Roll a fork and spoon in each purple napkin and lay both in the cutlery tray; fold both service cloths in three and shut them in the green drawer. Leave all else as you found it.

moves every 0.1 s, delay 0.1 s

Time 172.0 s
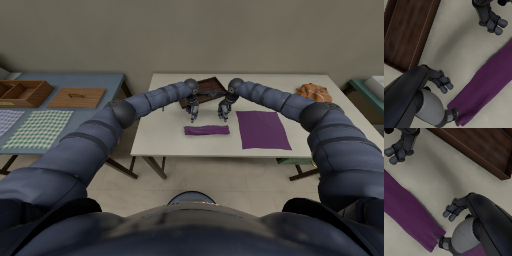C557 R549649367510586451482550584036t515522624i524572625m506572625r490540566l478539560e596573309 L504649366490587451481450415036t515479624i524428625m506428625r490460566l479461560e444578317 E500557

hold
R500501501 L500502501
L499501501
hold
hold
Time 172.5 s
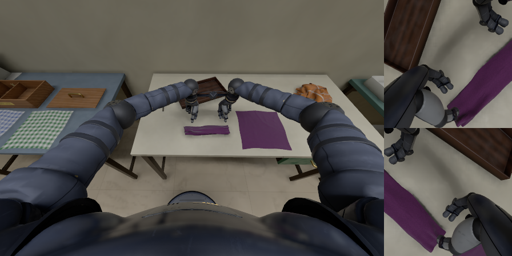C557 R549649367510587451482550585036t515522624i524572625m506572625r490540566l478539560e596573308 L504649366490587451482450415036t515479624i524428625m506428625r490460566l479461560e444578317 E500557

hold
hold
R499501501 L488499497505500499500t500497500i500501500m500501500e477498499
R498502502 L477497493511499498500t501488498i499505499m500505499r500499498l500500499
R496502501 L472495491514499498500t500496500i500502500m500502500r500499500l500499500
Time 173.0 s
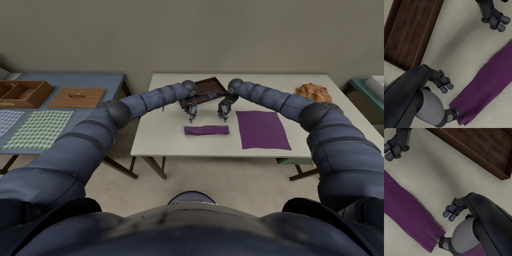C557 R548650367510587451482550585036t515522624i524572625m506572625r490540566l478539560e595573308 L500649366491589456481455413033t515477624i524428625m506428625r490460566l479461560e439578317 E500557

R494502501t500505500i500496500m500496500 L474496491513499498500t501489498i500506499m500506499r500500498l500500498
R494504501497504500500m500495500 L477497492513499497500t500505501i500500501m500500501r500500501l500500501
R492506500495507500500t500501500i500498500m500499500 L480497493513499497500
R487506500495508499500t500507498i500497499m500497499r500500499 L483497494513499498500
R484506500494508499500t500501500i500498500m500499500r501500500 L486498495513499498500m500499500
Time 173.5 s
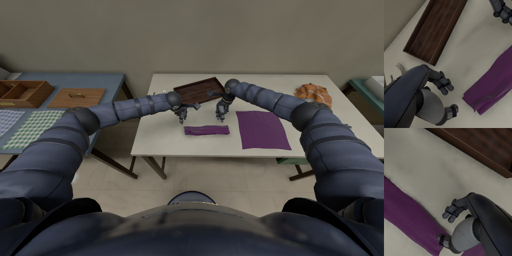C557 R545652368507584446488554583029t515525624i524569625m506569625r490540566l478539560e590574310 L487647363496598481482481404028t515474624i523431626m506431626r490460566l479461560e415579311 E500557

R483507500494508499500t500506499i500497500m500496499r500500499l500500499 L489499495512499497500
R484507499495509499500t501512497i499494499m500494498r500500497l501500497 L493499497512499497500e485503490
R488507499495509500500t500498501i500500501m500500501r500500501l501500500 L497500498507500499500
R493507500495508500500i500502501r500500501l500500501 L500500499502500500500
R497507500r500500502
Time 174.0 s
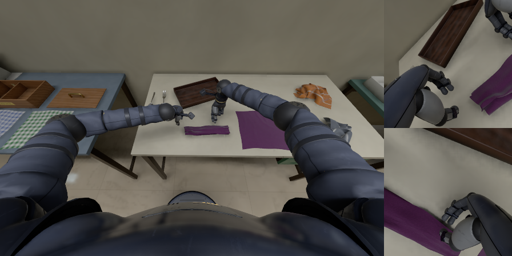C557 R537655367498578437502563577018t515532623i523565625m506565625r490540565l479539558e579577314 L484647361500600500482500402030t515476624i523431626m506431626r490460566l479461560e406581306 E500557

R498507499499501500500
R499506498m500501500
R499506497
R500506497
R500507498
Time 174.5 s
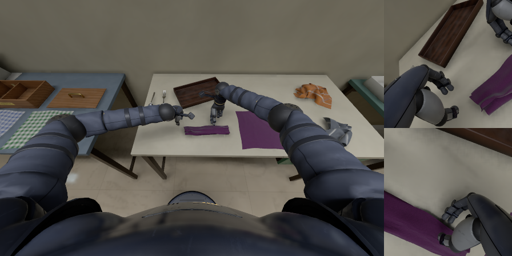C557 R535659366497576435504565576025t515527625i523567626m506567626r490540566l478539559e576579314 L484647361500600500483500402030t515476624i523431626m506431626r490460566l479461560e406581306 E500557

R500507498
R500506498
hold
hold
Rm500501500
hold
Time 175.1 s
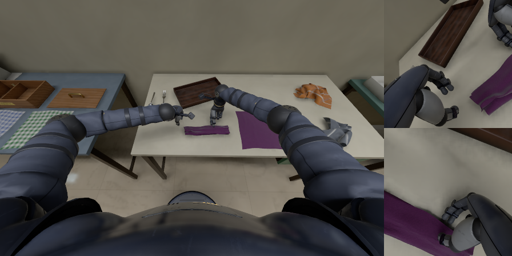C557 R535662366497577436504564576025t515527625i523567626m506566625r490540566l478539559e575581313 L483647361500600500483500402030t515476624i523431626m506431626r490460566l479461560e406581306 E500557

Rm500502500 L501500500
R500501499 L501499500
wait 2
Rm500503501
hold
R500501498
R500501497
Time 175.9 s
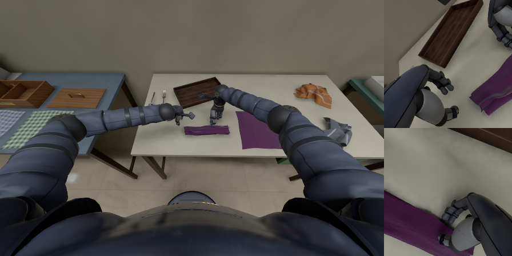C557 R535662366497577436504564577025t515527625i523567626m506567625r490540566l478539559e576581313 L484646361500600500483500402030t515476624i523431626m506431626r490460566l479461560e406581306 E500557

R500501496
R500501495
R500501494m500503502
R500501495
R500501496m500502501
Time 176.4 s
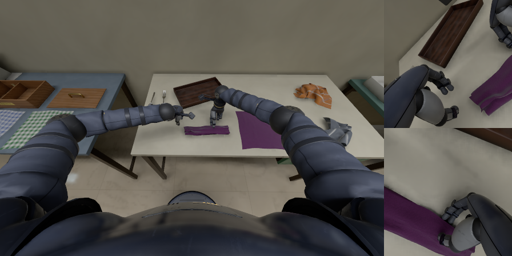C557 R535661364497577436504564577026t515527625i523567626m506568626r490540566l478539559e578581313 L484646361500600500483500402030t515476624i523431626m506431626r490460566l479461560e406581306 E500557

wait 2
Rm500501500
hold
R500501498
R500501497e502497501
R500501496t500504499i500498499m500499499
R501500497t501512497i500493498m500494498r500500498l501500499
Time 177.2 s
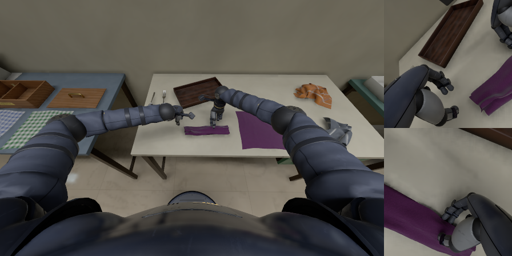C557 R535661363497577436504564577025t515527625i523567626m506568626r490540566l478539559e579580313 L484646361500600500483500402030t515476624i523431626m506431626r490460566l479461560e406581306 E500557

R501499498t502519494i499490497m500491497r500500497l501500497
R500498499t502524491i499488497m500489496r500500497
R499497500t502519492i499491497m499491496r500500497l501500497
R500497500t501512495i499492498m499493498r500500497 L500500499
R500498500t502512495i498491497m500494498r500500497l501501498
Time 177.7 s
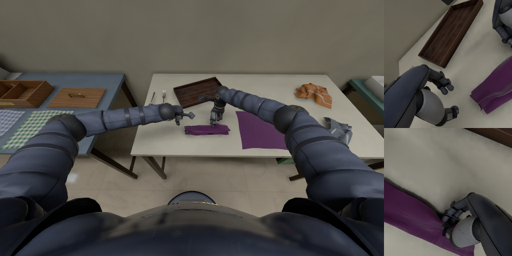C557 R535661362497576436504565576000t516546619i523558623m506558622r490540563l479539556e580580312 L484646361500600500483500402030t515476624i523431626m506431626r490460566l479461560e406581306 E500557

Rt502512495i498490497m500493498r500500497l500500498
R500499500t502514494i498489496m500492497l500500498
Rr500501497l500500498
Rt502515494i499488496m500491497l500501498
hold
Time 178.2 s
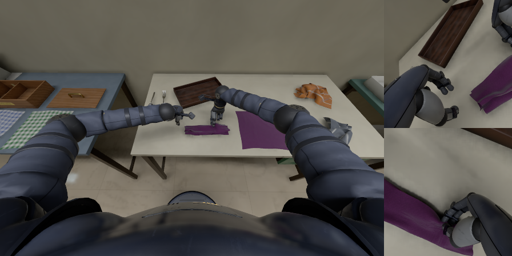C557 R535660362497576436504565576000t516546620i523558624m506557623r491540559l479539553e580579312 L484646361500600500483500402030t515476624i523431626m506431626r490460566l479461560e406581306 E500557

Rt502516493i498488496m499490496r499501499l500501499
Rt502517492i497488495l500501499
Ri497487495m499489495r499501499
Rr500501499l500501500
Rr500502499l500501500
